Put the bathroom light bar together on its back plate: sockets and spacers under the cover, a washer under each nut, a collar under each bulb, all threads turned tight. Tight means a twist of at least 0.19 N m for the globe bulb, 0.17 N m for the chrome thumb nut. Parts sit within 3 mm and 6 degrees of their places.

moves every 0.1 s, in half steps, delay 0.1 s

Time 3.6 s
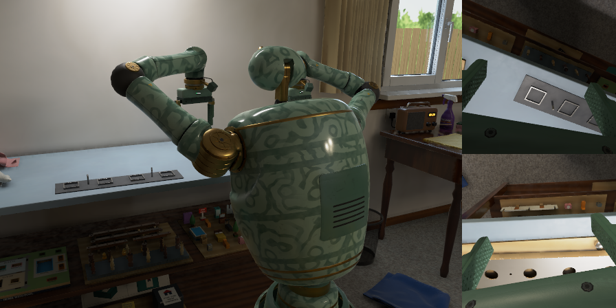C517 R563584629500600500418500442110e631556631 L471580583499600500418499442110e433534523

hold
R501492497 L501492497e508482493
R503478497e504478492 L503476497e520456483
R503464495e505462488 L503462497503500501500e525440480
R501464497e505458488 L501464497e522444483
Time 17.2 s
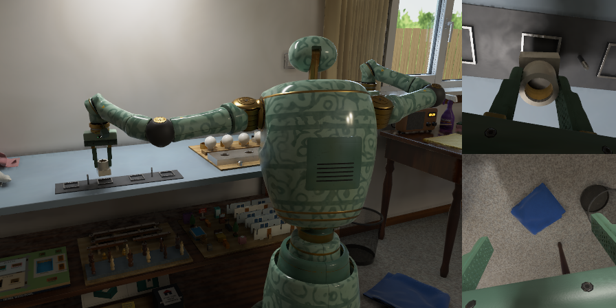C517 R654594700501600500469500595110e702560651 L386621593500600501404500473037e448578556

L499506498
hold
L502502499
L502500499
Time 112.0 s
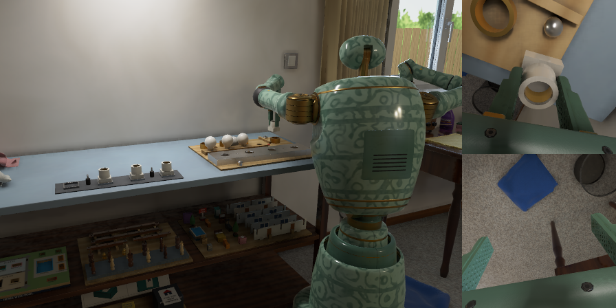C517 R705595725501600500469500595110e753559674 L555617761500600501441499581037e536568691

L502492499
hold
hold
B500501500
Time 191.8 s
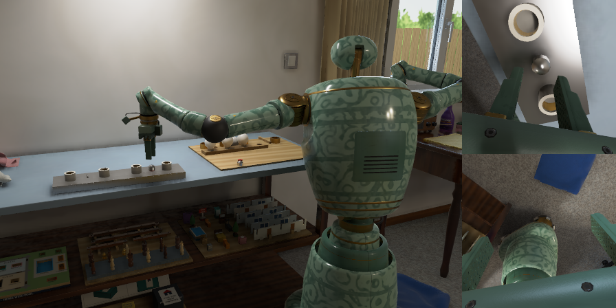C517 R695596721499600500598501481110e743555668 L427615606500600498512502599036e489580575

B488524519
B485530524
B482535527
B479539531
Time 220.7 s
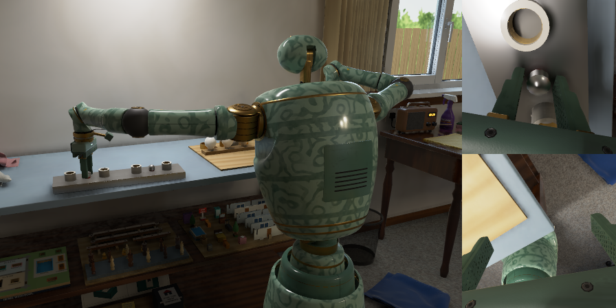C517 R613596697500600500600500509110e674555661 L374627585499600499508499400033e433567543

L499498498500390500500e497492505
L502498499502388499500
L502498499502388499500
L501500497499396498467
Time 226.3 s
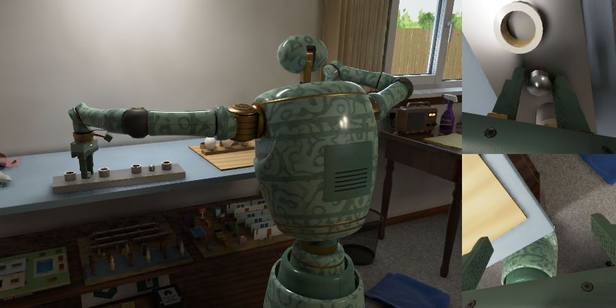C517 R613596697500600500600500509110e674555661 L374627585499600499499499400033e433567544

L501498497500382500500
L502498499500382500500
L502498499500382500500
L500500500502390499467
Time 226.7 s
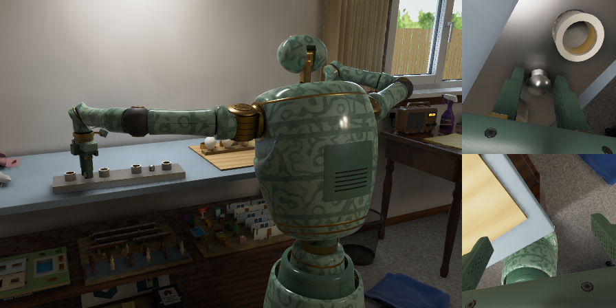C517 R613596697500600500600500509110e674555661 L374627585500600498576499435033e433567544

L500500500502430499500e500492500
L500500500500484500500
L499498498500546500500
L499498498500594500500
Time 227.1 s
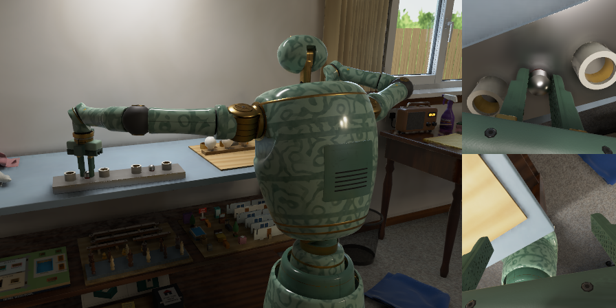C517 R613596697500600500600500509110e674555661 L374627585500600499598500480024e433566544

L499498498500616500500
L500498500501622502500
L500498500501618502500
L499498498501618502500
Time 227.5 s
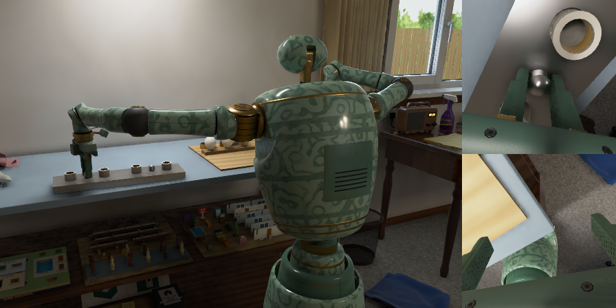C517 R613596697500600500600500509110e674555661 L374627585500600499565499424024e433567544

L499498498501620502500
L499498498501618502500e501498496
L500498500501618502500
L500498500501618502500
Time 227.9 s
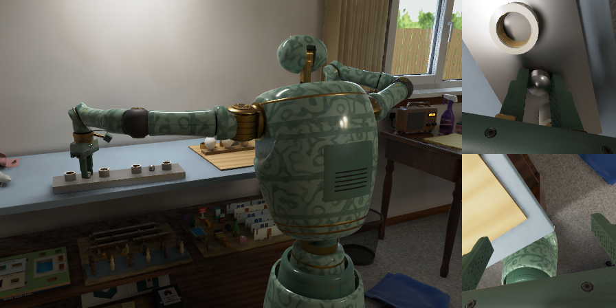C517 R613596697500600500600500509110e674555661 L374627585499600499471499404024e433568543

L500498500500618500500
L499498498500620500500
L499498498500618500500
L499498498503618501500
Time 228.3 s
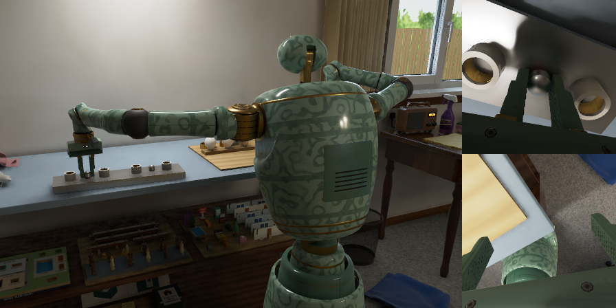C517 R613596697500600500600500509110e674555661 L374627585499600499408499462024e433569543

L500498500503618501500e499496498
L500498500500620500500
L500498500501620502500
L501498497501620502500
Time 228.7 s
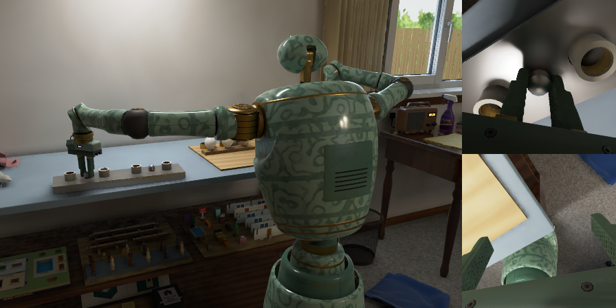C517 R613596697500600500600500509110e674555661 L374627585500600500412500547024e433568543

L501500497501620502500
L501500497501620502500
L500500500501618502500
L500500500501618502500
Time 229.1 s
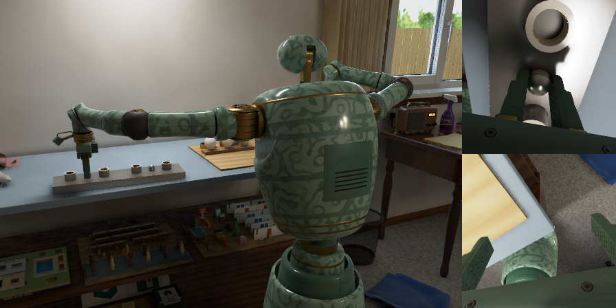C517 R613596697500600500600500509110e674555661 L374627585501600499481501598024e433570544

L500500500503618501500e503496495
L501500497503612501500
L501500497502572499500
L501500497500526500500
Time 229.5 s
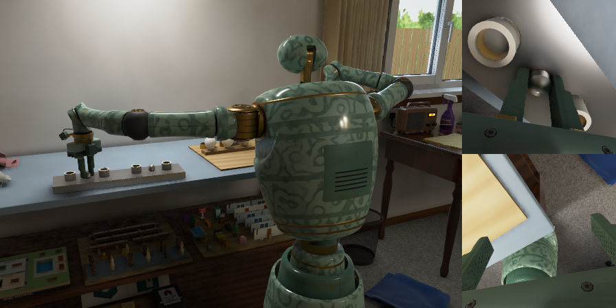C517 R613596697500600500600500509110e674555661 L374627585500600499562501579024e433570544

hold
hold
L501498497500498500510
L501498497500488500509
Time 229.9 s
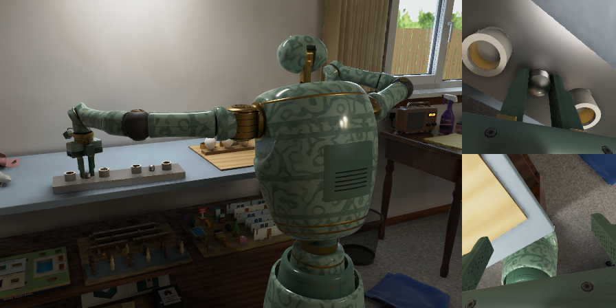C517 R613596697500600500600500509110e674555661 L374627585500600499570501571024e433570544

L500500500500448500500
L500500500500406500500
L500500500500386500500
L500498500502382499500
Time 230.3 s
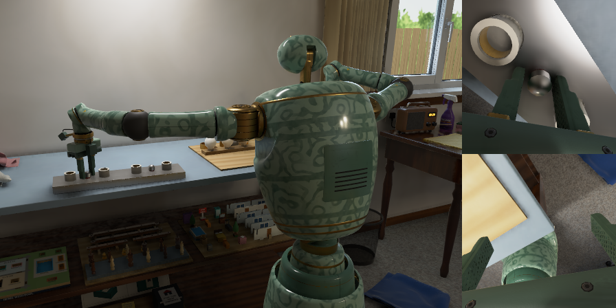C517 R613596697500600500600500509110e674555661 L374628585500600499540501592033e433570544

L502498499502380499500
L502498499499380498500
L500498500499380498500
L500500500500382500500e499490498
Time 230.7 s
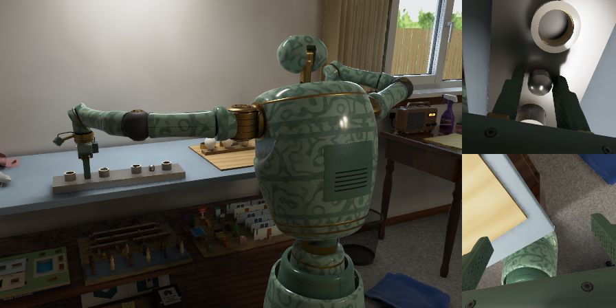C517 R613596697500600500600500509110e674555661 L374627585500600500464500593033e433570543

L499500498500382500500
L499498498499380498500
L502498499499382498500
L502498499500382500500
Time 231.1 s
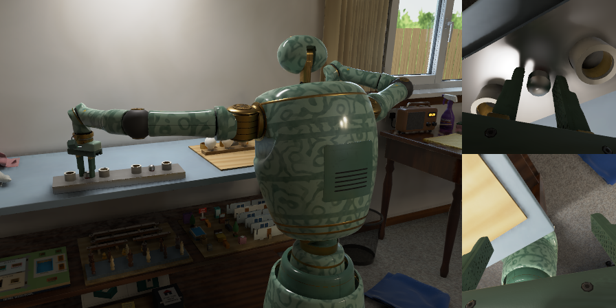C517 R613596697500600500600500509110e674555661 L374627585500600500402500521033e433568543

L499498498500382500500
L499500498500380500500
L500500500499380498500
L502498499499382498500
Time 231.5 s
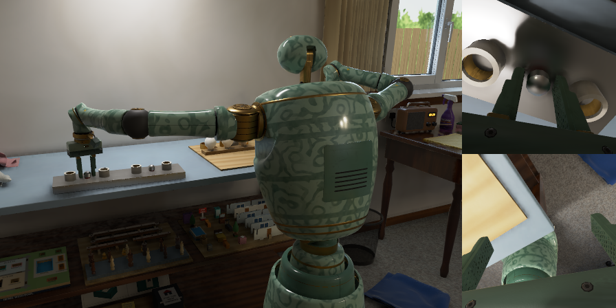C517 R613596697500600500600500509110e674555661 L374627585499600499422499437033e433568543

L502498499500382500500e500490500
L502500499500380500500
L500498500500380500500
L499500498500380500500
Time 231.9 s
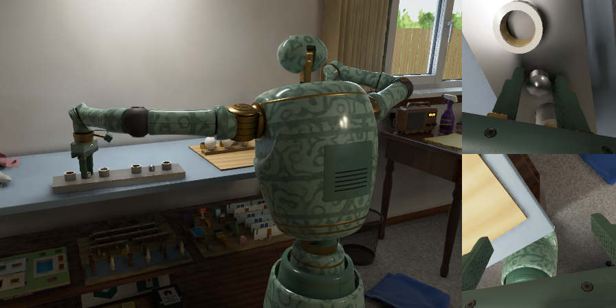C517 R613596697500600500600500509110e674555661 L374627585499600499499499400033e433567543

L500498500500382500500
L502498499500382500500
L502498499500380500500
L500498500500388500467
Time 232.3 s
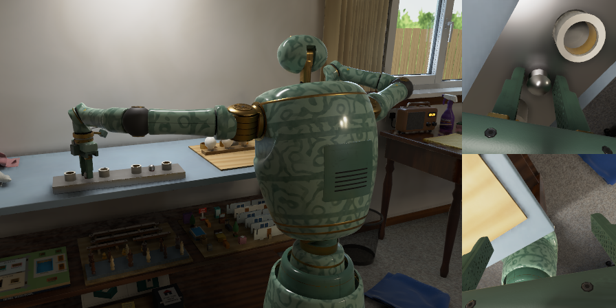C517 R613596697500600500600500509110e674555661 L374627585500600498569499428033e433567544

L500498500500432500500e502494499
L502500499500486500500
L502500499500548500500
L499500498502594499500
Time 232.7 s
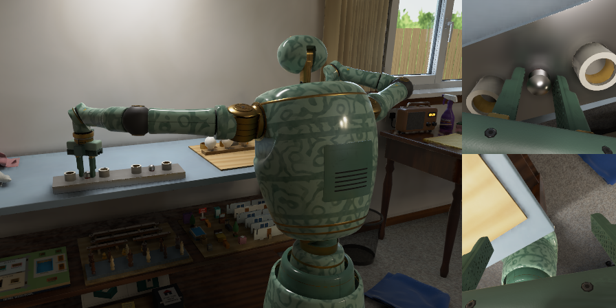C517 R613596697500600500600500509110e674555661 L374627585500600498598500481033e433566544

L499500498502614499500
L499498498501618502500
L499498498501618502500e501498496
L499498498501618502500
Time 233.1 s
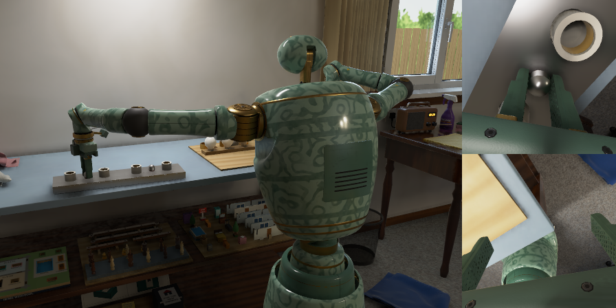C517 R613596697500600500600500509110e674555661 L374627585500600499557499418024e433567544

L499498498501618502500
L500498500500618500500
L500498500500618500500
L500498500502620499500
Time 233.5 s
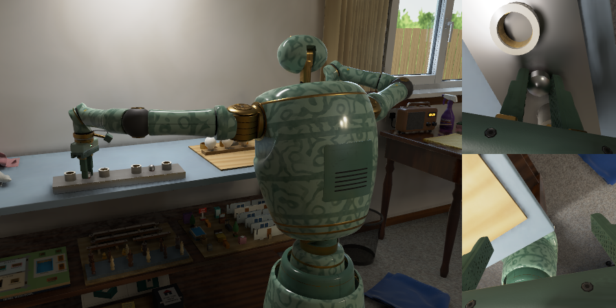C517 R613596697500600500600500509110e674555661 L374628585499600499484499401024e433568543

L500498500502618499500
L500498500503618501500
L500498500503618501500e497496499
L500498500500618500500
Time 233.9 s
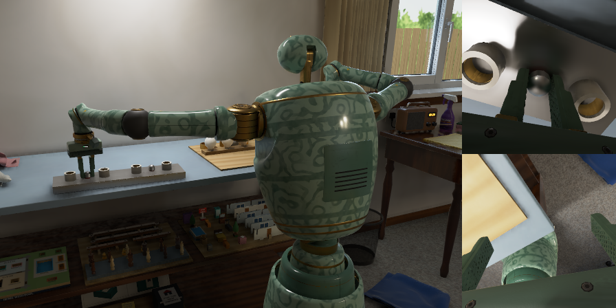C517 R613596697500600500600500509110e674555661 L374628585499600499408499460024e433569543

L500498500500618500500
L500498500501618502500
L500498500501620502500
L500498500501620502500
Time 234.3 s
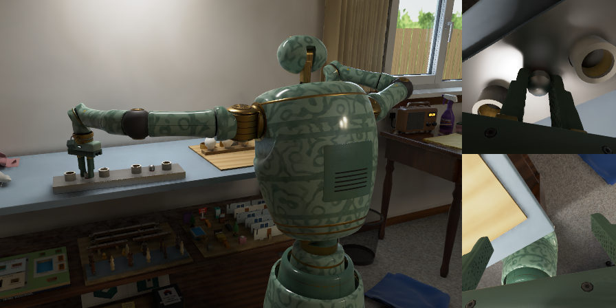C517 R613596697500600500600500510110e674555661 L374628585500600500411500545024e433569543

L500500500501618502500
L502500499503618501500
L502500499503618501500e501496496
L502500499503620501500
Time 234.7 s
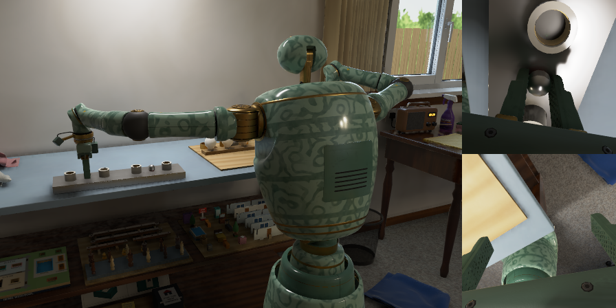C517 R613596697500600500600500509110e674555661 L374628585500600499478501597024e433570544

L502500499501618502500
L502500499500610500500
L501500497500570500500
L501498497500526500500
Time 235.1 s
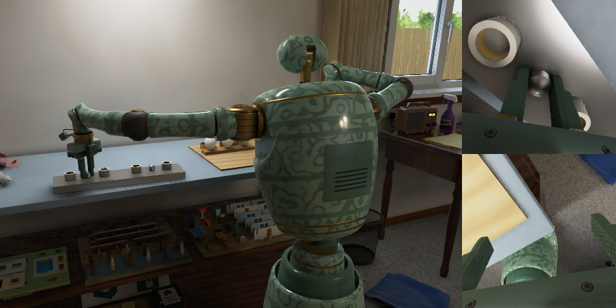C517 R613596697500600500600500509110e674555661 L374628585500600499560501580024e433570544

hold
hold
L501498497500498500510
L501498497500490500509
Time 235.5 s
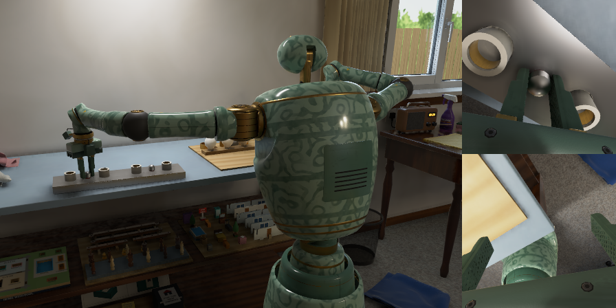C517 R613596697500600500600500509110e674555661 L374628585500600499569501573024e433570544

L502498499500448500500
L500500500500404500500
L500500500500384500500
L500500500500382500500
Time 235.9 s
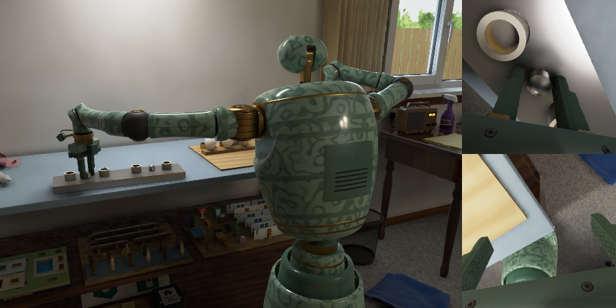C517 R613596697500600500600500509110e674555661 L374628585500600499527501596033e433570543

L499498498500382500500e501492497
L499498498499380498500
L502498499501380497500
L502500499500380500500
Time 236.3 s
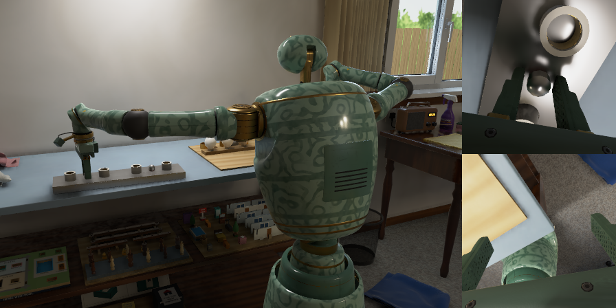C517 R613596697500600500600500509110e674555661 L374628585500600499452500588033e433569544

L500500500500380500500
L500498500500380500500
L500498500499380498500
L501498497499382498500e499492503
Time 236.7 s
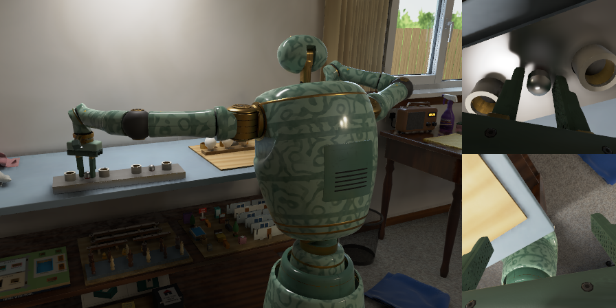C517 R613596697500600500600500509110e674555661 L374628585499600500400499507033e433569543

L501500497500380500500
L500498500500380500500
L499498498500380500500
L500500500500380500500
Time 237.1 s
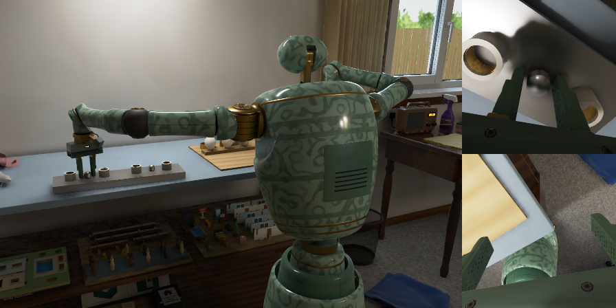C517 R613596697500600500600500509110e674555661 L374628585499600499432499427033e433568543

L502500499500380500500
L502498499502380499500
L501498497502380499500e498490501
L499498498499380498500
